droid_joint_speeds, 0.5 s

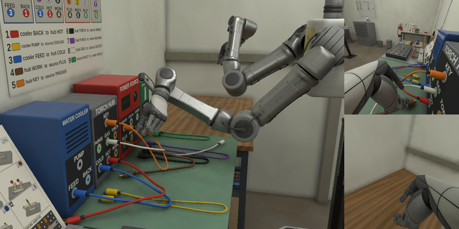R joints 57 -5 49 131 -42 -116 6, 504 -442 293, 37 21 -91, 43 -90 -3, 18, tips 15 27 134, 16 75 136, 7 47 80, -11 43 71. L joints 39 2 5 78 -50 -108 125, 687 395 145, 50 34 -79, 58 -81 2, 12, tips 15 -31 134, 16 -70 135, 7 -47 81, -11 -43 72. Torso joints 739. Base. Camera 330 1410 507, 22 -94 -27, -97 -23 0

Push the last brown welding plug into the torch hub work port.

[0.00, 0.00, 0.00, 0.00, 0.00, 0.00, 0.00, 0.83, 0.000, 0.000, 0.000, 0.000, 0.000, 0.000, 0.000, 0.000, 0.000, 0.000, 0.000, 0.000, -0.12, -0.03, -0.03, -0.17, 0.03, 0.16, 0.25, 0.88, 0.000, 0.000, 0.000, 0.000, 0.000, 0.000, 0.000, 0.000, 0.000, 0.000, 0.000, 0.000, 0.000, 0.000, 0.000, 0.000]
